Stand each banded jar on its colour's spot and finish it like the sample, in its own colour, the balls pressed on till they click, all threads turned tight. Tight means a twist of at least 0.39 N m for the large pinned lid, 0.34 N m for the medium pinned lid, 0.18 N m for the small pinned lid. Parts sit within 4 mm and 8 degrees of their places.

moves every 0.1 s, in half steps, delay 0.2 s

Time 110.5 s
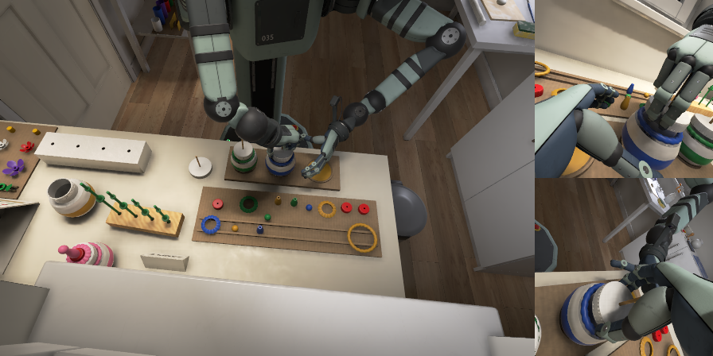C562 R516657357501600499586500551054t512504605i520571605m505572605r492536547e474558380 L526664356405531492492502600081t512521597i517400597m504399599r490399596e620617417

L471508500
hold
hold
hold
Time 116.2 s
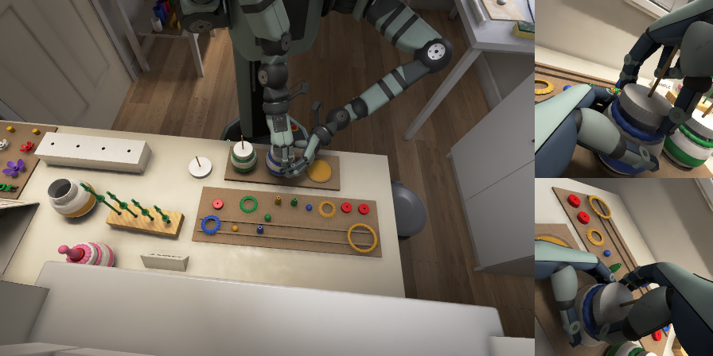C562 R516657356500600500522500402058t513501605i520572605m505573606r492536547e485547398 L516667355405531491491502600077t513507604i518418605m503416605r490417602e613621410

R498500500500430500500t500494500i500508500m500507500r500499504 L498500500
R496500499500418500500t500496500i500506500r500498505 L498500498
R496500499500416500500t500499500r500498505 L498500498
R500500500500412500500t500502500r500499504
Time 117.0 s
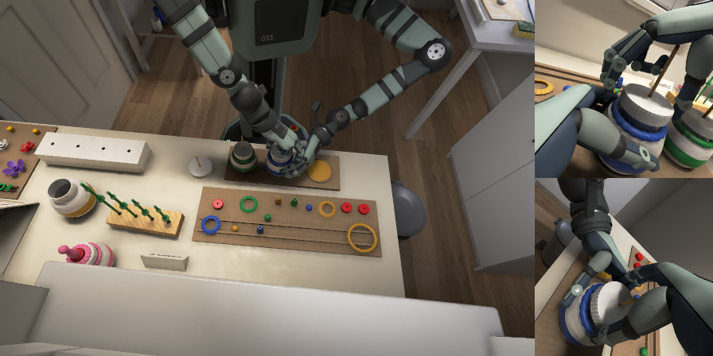C562 R516657355500600499596500472070t513498605i520580605m505580605r492534554e452554381 L516667355405531491491502600077t513507604i518418605m503416605r490417602e613621410

R500500502500406500500
R500498502500406500500
R500498502500406502500
R500500502500406502500
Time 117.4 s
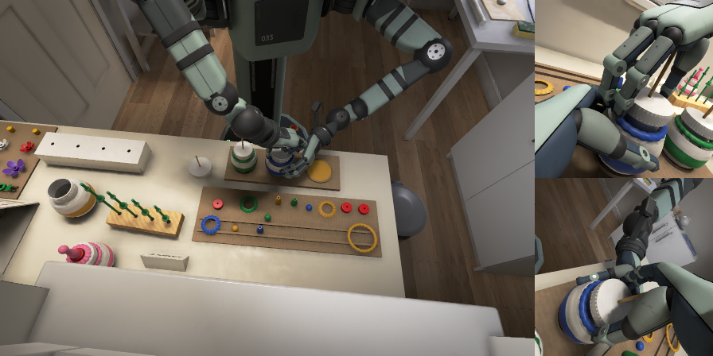C562 R516657355500600499591500542069t513498605i520580605m505580605r492534555e453560375 L516667355405531491491502600077t513507604i518418605m503416605r490417602e613621410

R497500503500406500500
R497500503502406500500
R500498502502408502500
R500498502501430504500
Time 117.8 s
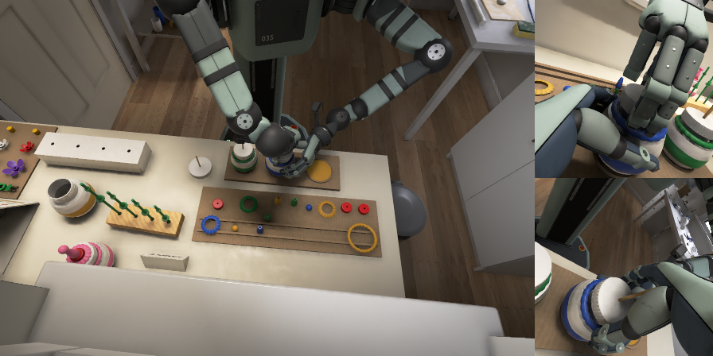C562 R516657355501600499540500592069t513498605i520580605m505580605r492534556e467565372 L516667355405531491491502600077t513507604i518418605m503416605r490417602e613621410

R500500502500468502500
R498500502500492500500
hold
hold
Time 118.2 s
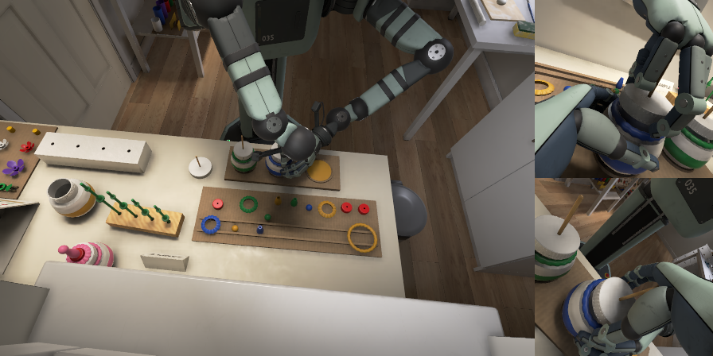C562 R516657355499600500499500600069t513498605i520580605m505580605r492534556e480569373 L516667355405531491491502600077t513507604i518418605m503416605r490417602e613621410

R497496503
R494494507t499501500i500498500m500498500
Rt499504500i500494500m500495500
hold
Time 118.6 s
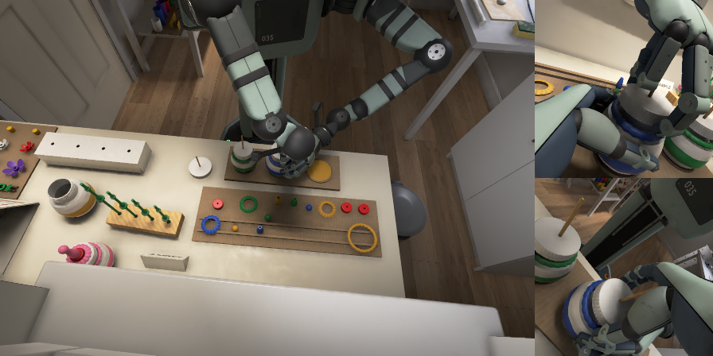C562 R516657356499600500499500600069t513498605i520580605m505580605r492534556e480569373 L516667355405531491491502600077t513507604i518418605m503416605r490417602e613621410

Rt500504500i500494500m500495500
Rt500503500i500494500m500495500
Rt500503500i500494500m500495500
Rt500499500i500500501m500495500
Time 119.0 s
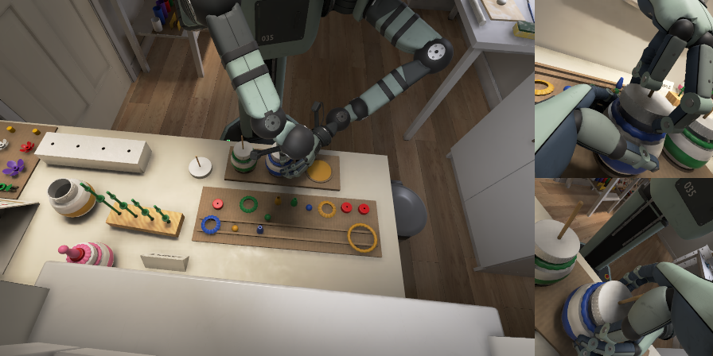C562 R515657356499600500499500600059t512503605i520574605m505575605r492534556e480568374 L516667355405531491491502600077t513507604i518418605m503416605r490417602e613621410

Rt500504500i500498500m500499500
Rt501512500i499494500m500496499r500500498
Rt501519499i499490499m500493498
R498500502498508500500t501519499i499490499m500491498r500500497
R498500502498542500500t501519498i499488499m500490498
R498500502500578500500m500490499r500500498
R498500502500594500500t503519499r500500498
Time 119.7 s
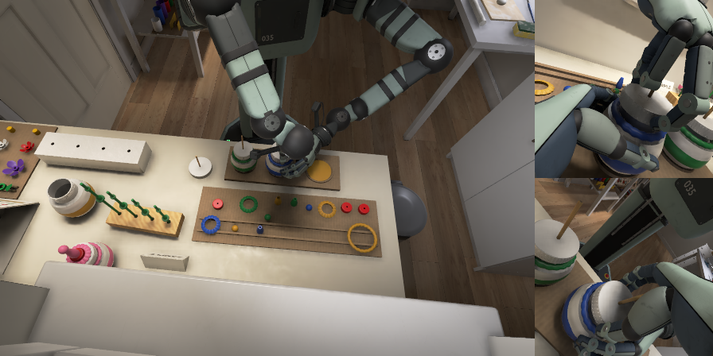C562 R515657356499600500501500600055t512505605i520572605m505572605r492534554e479568374 L516667355405531491491502600077t513507604i518418605m503416605r490417602e613621410

R498500502498598500500r500500498e416480502
R500500502498598500500
R500500502498598500500r500500498
R500500502498598500500
